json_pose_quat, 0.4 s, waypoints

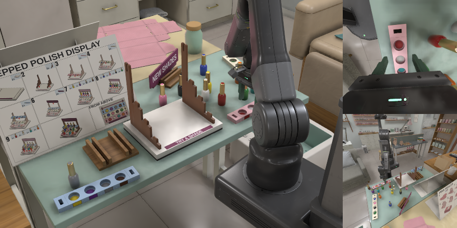R 373 -282 54, 0 1 -100, 100 -9 0, 68. Base. Camera -408 765 921, 62 -53 -58, -67 -74 -3
{"arm": {"position": [0.373, -0.282, 0.054], "rotation": [0.005, -0.737, -0.676, -0.002], "gripper": 0.068}, "base": [0.000, 0.000, 0.000]}

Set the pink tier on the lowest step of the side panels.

{"arm": {"position": [0.373, -0.280, 0.014], "rotation": [-0.001, -0.737, -0.676, -0.002]}}
